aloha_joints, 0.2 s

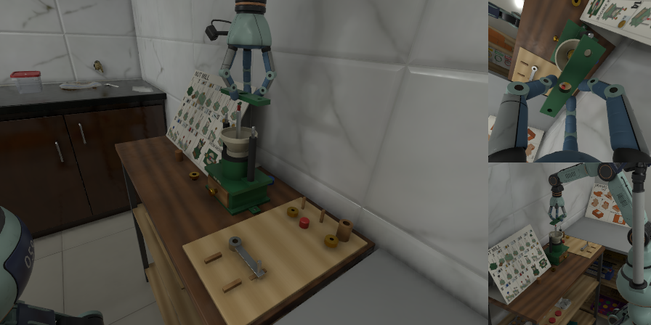R joints 3 21 86 0 66 -3, 515 -26 283, -1 -1 -100, 100 0 -1, 33, tips 0 -30 147, 16 13 145, -18 14 144. Torso joints 271. Base. Camera 196 -485 394, 51 73 -45, 83 -55 4
[0.048, 0.361, 1.500, -0.002, 1.143, -0.046, 0.23, 0.000, -0.030, 0.147, 0.016, 0.013, 0.145, -0.018, 0.014, 0.144, 0.271, 0.000, 0.000, 0.000]

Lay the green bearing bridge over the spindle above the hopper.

[0.005, 0.414, 1.430, -0.003, 1.155, -0.004, 0.12, 0.000, -0.019, 0.143, 0.014, 0.006, 0.143, -0.016, 0.007, 0.143, 0.271, 0.000, 0.000, 0.000]
